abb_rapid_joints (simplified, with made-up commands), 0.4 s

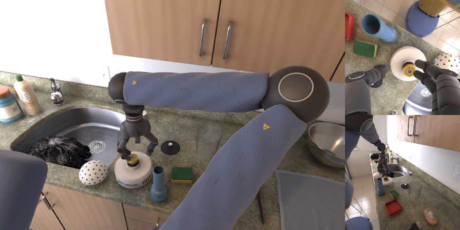R joints 142 31 -110 129 -69 40 73, 525 -86 1086, -1 -1 -100, -40 92 0, 60, tips 0 -42 177, 15 41 178, -15 40 178. Torso joints 527. Camera -21 -344 1748, 77 17 -62, 24 -97 2
MoveAbsJ [142.3,31.1,-109.6,128.5,-69.3,40.3,73.1], v10, fine, tool0;
g_MoveTo 59.7;
Set_thumb [0.0,-41.7,176.7];
Set_index [15.2,40.6,178.4];
Set_middle [-15.2,40.3,178.1];
Set_torso [527.4];

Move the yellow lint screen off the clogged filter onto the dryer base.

MoveAbsJ [137.8,27.9,-108.9,126.7,-68.0,36.4,98.8], v150, fine, tool0;
g_MoveTo 60.4;
Set_thumb [0.0,-42.6,176.6];
Set_index [15.2,41.2,178.4];
Set_middle [-15.2,40.5,178.1];
